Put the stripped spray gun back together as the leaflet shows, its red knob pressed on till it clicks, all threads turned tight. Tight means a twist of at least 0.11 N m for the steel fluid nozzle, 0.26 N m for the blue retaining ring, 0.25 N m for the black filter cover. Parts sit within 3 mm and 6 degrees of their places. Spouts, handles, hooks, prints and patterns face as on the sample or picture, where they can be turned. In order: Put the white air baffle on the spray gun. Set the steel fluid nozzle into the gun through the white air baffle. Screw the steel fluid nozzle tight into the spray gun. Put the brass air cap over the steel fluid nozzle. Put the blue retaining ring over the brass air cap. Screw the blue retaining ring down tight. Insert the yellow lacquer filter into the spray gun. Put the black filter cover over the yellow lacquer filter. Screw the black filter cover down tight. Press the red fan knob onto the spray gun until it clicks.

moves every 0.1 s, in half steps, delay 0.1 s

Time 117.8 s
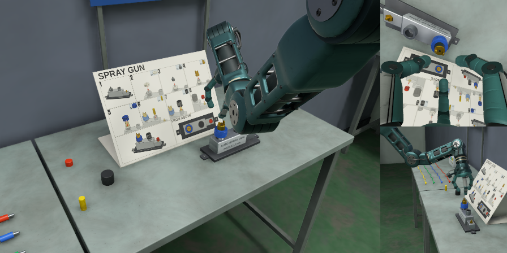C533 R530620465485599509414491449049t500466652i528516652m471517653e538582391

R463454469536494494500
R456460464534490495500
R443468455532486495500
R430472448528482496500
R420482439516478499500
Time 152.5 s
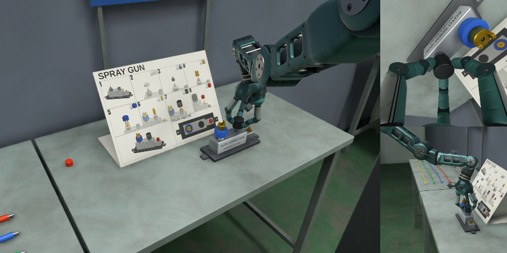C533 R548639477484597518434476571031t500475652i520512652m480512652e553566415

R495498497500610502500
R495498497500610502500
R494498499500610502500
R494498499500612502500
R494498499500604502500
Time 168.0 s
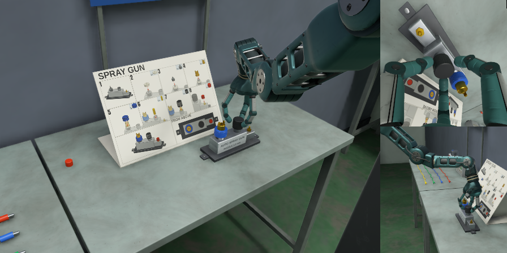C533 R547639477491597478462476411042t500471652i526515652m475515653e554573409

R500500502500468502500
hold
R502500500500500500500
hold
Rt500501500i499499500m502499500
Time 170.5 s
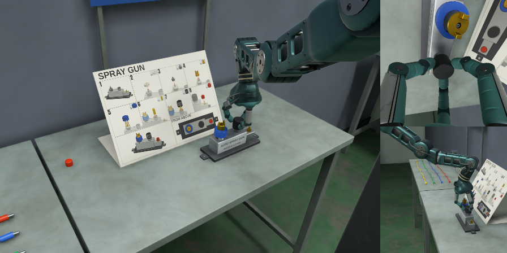C533 R547639477496597524483476595031t500475652i520512652m480512652e554564416

R496500499500610500500i489492494m513491493
R496498499500608500500i489492494m513491493
R496498499500574502500t500510496i489492495m513491494
R498498498500532502500i488492494m513491493
Ri488492494m513491493
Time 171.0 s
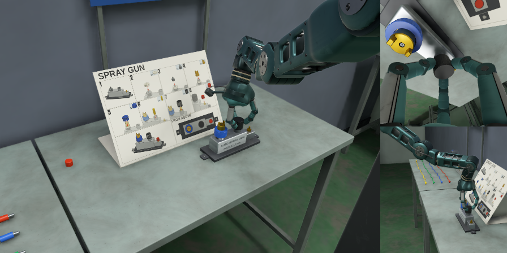C533 R547639477515597518559477578031t500476652i520512652m480512652e555565416

Ri488492494m513491493
R500498498500500500500i488492494m513491493
Ri488492494m513491493
Ri488492494m512491493
Ri488492494m512491493
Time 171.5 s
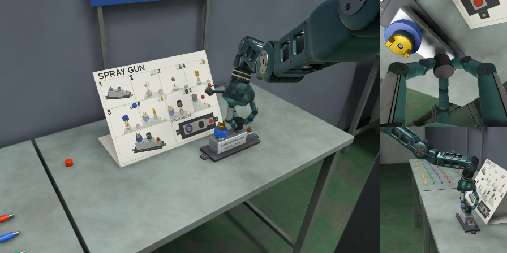C533 R547639477514597517560478577031t500476652i521512652m480511652e556564416

Ri489492495m512491494
R498498498502496500500t500505499i494496498m506496498
R498498498502494500500t500499500i499500500m500500501
R498498498504490499500i501500500m499500500
R498500498502488500500t500498499i501501499m499501499
R500500500502462500500t500498500i501501499m499501499
R502500502502422500500t500497500i502501499m498501499
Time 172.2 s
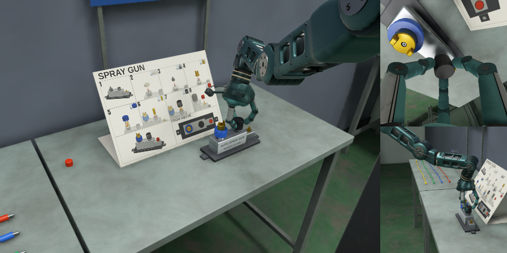C533 R547639477513597519555477580035t500474652i523513652m478513653e555565415

R504500501502396500500i502501500
R504500501500390500500t500499500
R502498502500388500500m498501500
R502498502500388500500t500499500i501501500
R502500502500388498500
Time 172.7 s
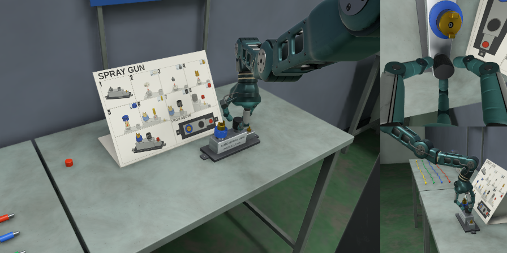C533 R547639477493597523475476594040t500471652i524514652m476514652e554564416

R502500502500388498500
R500500502500388500500
R500500502500388500500
R498500502500388500500
R498500502500388500500t500500501i501500501
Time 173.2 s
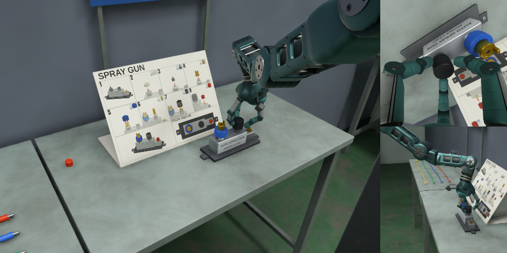C533 R548639477477597507407476528042t500471652i525515652m475515652e553567414

R498502502500388500500
R498500502502388500500
R498500502502388500500
R498500502500388500500
R498500500500388500500
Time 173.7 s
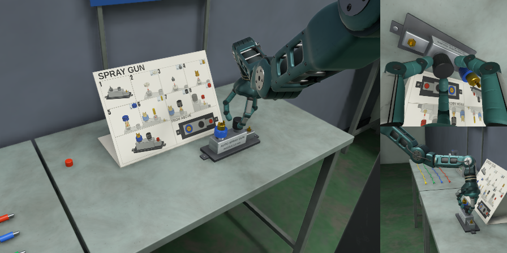C533 R547639477482597484427476435043t500471653i526515653m475515652e554572410

R498500500500390500500
R500500500502416500500
R500500502502460500500
R500500500500490500500
hold
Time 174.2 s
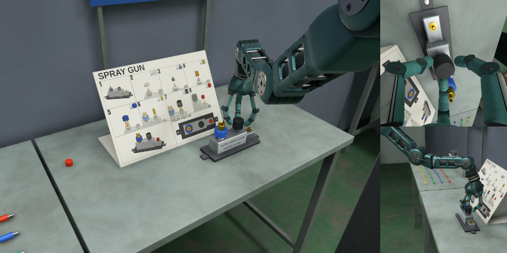C533 R547639478499597477494477403043t500471653i526515653m475515652e555573409

Rt500501500i499499500
R502500498500502500500t500506500i495497500m504498501
R502500498500504500500
R502500500500512500500t500506500i495497500m504498500
R500500500500520500500t500501499i495497499m506497499
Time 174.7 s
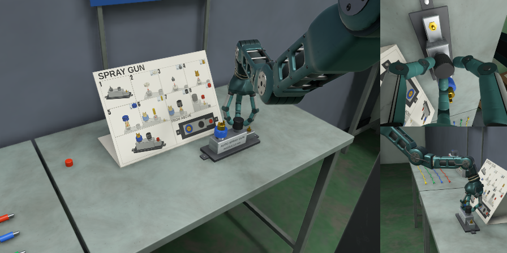C533 R547639478499597477493477403036t500474653i523513653m477513653e555574409

R502502498498544500500t500500499i499499499m505497499
R502502498498572500500t500504499i497498499m502499499
R503500497500592500500t500512496i489493495m509495495
R503500497500598500500t500516494i483490492m515491492
R501500496500598500500t500517493i481489490m517490491
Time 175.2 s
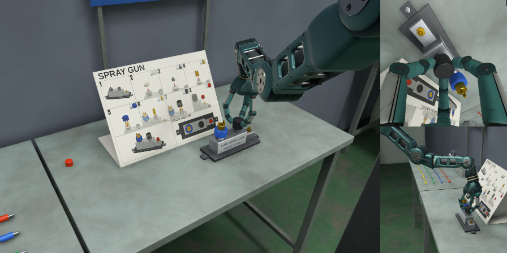C533 R548639478487597480448476418032t500476653i521512653m480512652e554572409

R501500496500598500500t500518492i480488489m519489490
R499500496500598500500t500514494i484490492m515491493
R499498496498598500500t500516493i482489491m517490491
R499498494498598500500t500514495i485490493m515491493
R497498495498598500500t500516494i482489491m517490492
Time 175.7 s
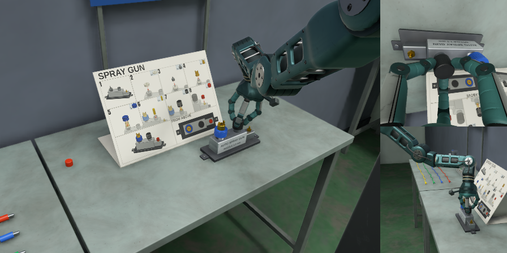C533 R548639477476597498404476488030t500477652i520512652m480512652e553570412

R497498495500598500500t500518493i480488490m519488490
R497498497500598500500t500520491i478487488m521487488
R495500497500600502500t500519491i478487488m521487488
R494498501500600502500t500517492i478487488m523486487
R496498501498590502500i479487488m523486486
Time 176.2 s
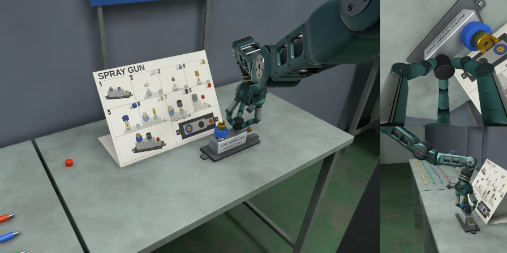C533 R548639477483597517429476567029t500478652i520511652m479512653e553566415

R496498501498574502500
R496498501500556502500
R499498504502540500500
R501498506502526500500
Rt500513494i480489489
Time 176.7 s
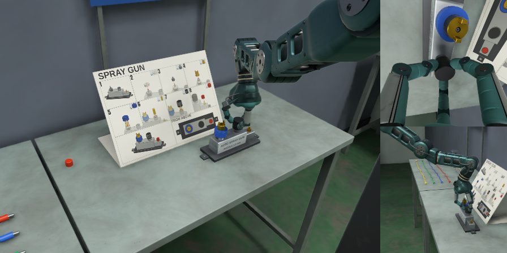C533 R547639476495597522478477595029t500481651i519511652m476514653e554564416

hold
Ri480490490
Rt500512495i480491490m525485487
R504498507502504502500t500506498i490495496m513493495
R504496507t500499500i499500500m500500501
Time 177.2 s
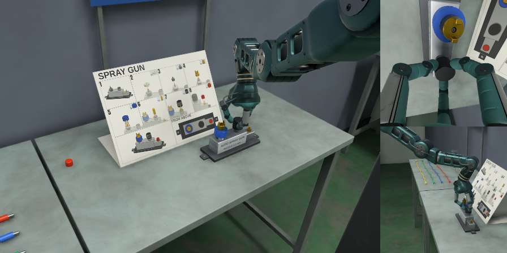C533 R547639476496597522483477596029t500481651i519511652m476514653e554564416

Ri501500500m499500500
R504500507502498500500t500499499i501501499m499501499
R504500507502492500500t500499499i501501499m498501499
R503500505502488500500t500498500i502501500m497502500
R503500503502464500500t500494500i504502500m498501500
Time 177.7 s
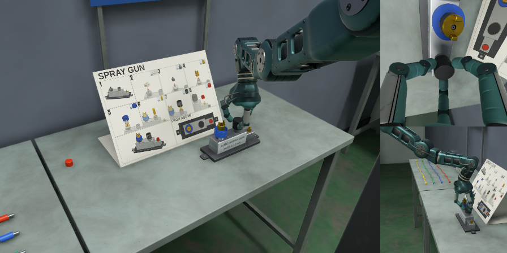C533 R547639476495597523480477595036t500477651i522513652m474515653e554564417

R505500503502428500500t500493500m500500499
R503500503500404500500t500494500m501499499
R503500503500398500500t500498501
R500500502500396500500
R500502500500396500500i501500501
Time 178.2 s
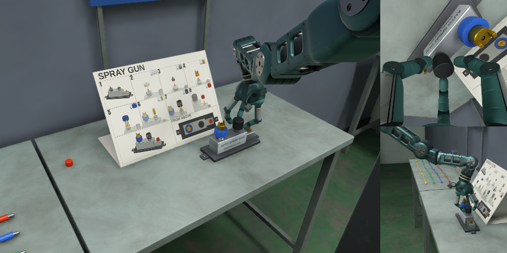C533 R548639477481597515423476559043t500469652i525515652m474515652e554565415

R500500502500396500500
R501500504500396500500
R500500502500396498500
R498500502502398500500
R498500502502424500500
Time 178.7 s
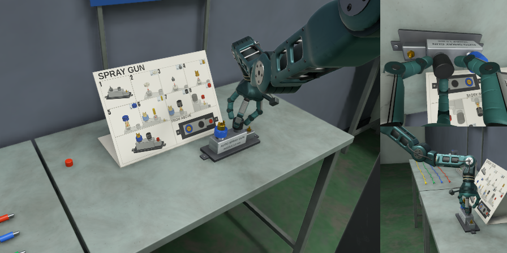C533 R548639477477597493407476472044t500470652i526515653m474515652e553569412

R500502500500464500500
R500500500500490500500
hold
Ri501500500
R500490498t500499500
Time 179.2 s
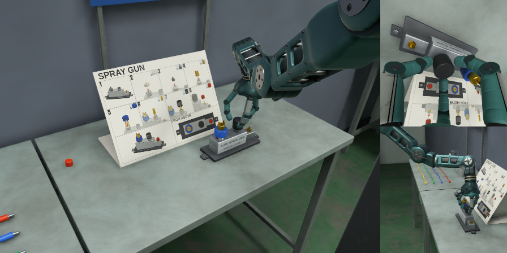C533 R548639477480597487418476449044t500470652i526515653m474515652e554571411

R500474498
R497452495504500499500
R490432484508498498500
R483430469518496496500
R474446454526494497500
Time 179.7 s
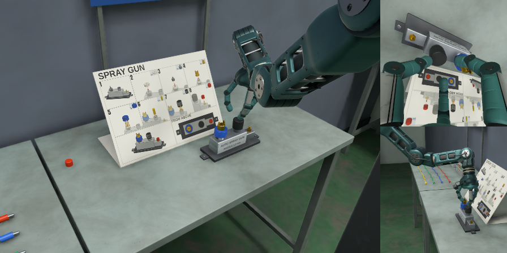C533 R546628476481598492418479447045t500469652i527515653m474515652e553575407

R470466447532492495500
R470478447533490493500
R471486449533488493500
R471490451531486493500
R473492451529484492500
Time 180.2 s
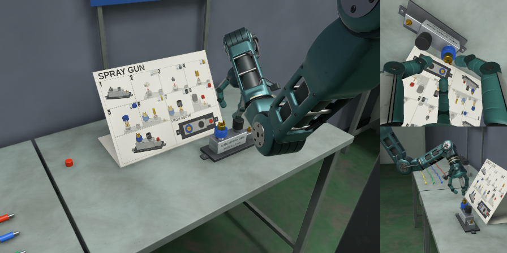C533 R539620463486597520422501437045t500469652i527515653m474515652e551590386

R470492447529482492500
R468494444525478491500
R464496438520474490500
R462496437514470491500
R462498437507468492500
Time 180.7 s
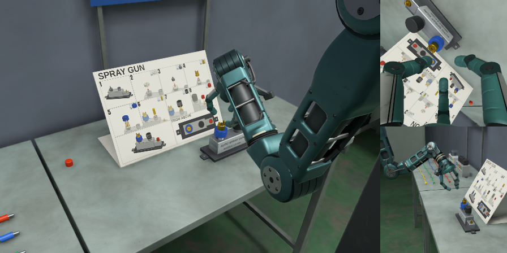C533 R531618449488591539437523426045t500469652i527515653m474515652e554599364

R464500438502466491500
R464502438500464492500
R464502438501464494500
R465502440501466494500
R465502440501466494500
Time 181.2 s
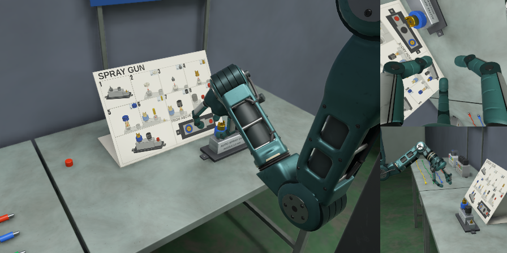C533 R521618432483591537464529411045t500469652i527515653m474515652e560601350

R465502442501466494500
R465504442501464494500
R465504440501464494500
R464504438501464496500
R462504437502464498500
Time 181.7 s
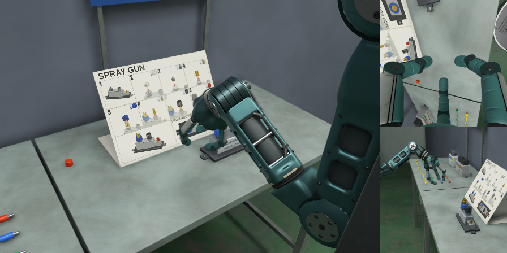C533 R512619416478592532496532405045t500469652i527515653m474515652e567601342

R462504435500464498500
R461506433496466501500
R459508431495466503500
R456508426493464506500
R452508420495466507500
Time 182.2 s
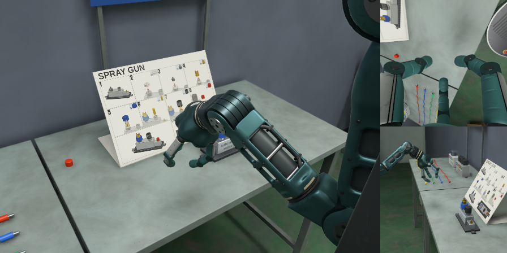C533 R501620398469593522526530408045t500469652i527515653m474515652e574600339

R451508414498472509500
R452510418500480508500
R458508427501486506500
R468506445
R478504464500496502500
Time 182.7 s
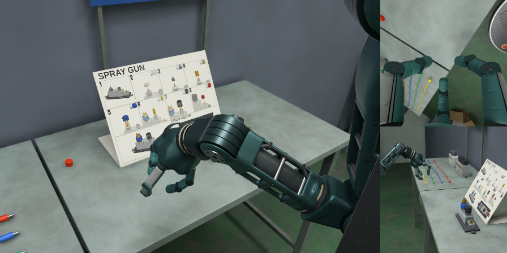C533 R489622377461591515542532415045t500469652i527515653m474515652e580599342

R488502480
hold
hold
R500500500
B503500500
B512500501
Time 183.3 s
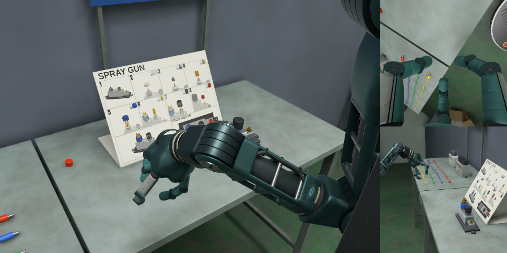C533 R487622374460590514543533416045t500469652i527515653m474515652e579599345

B525500503
B538500505
B549500506
B557500507
B562501508
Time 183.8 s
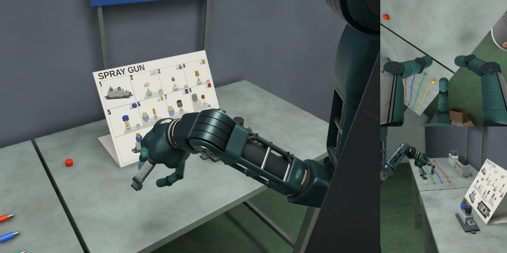C533 R483622386460590514544533416045t500469652i527515653m474515652e576599359

B566501509
B566501508
B564500506
B560500506
B553500507
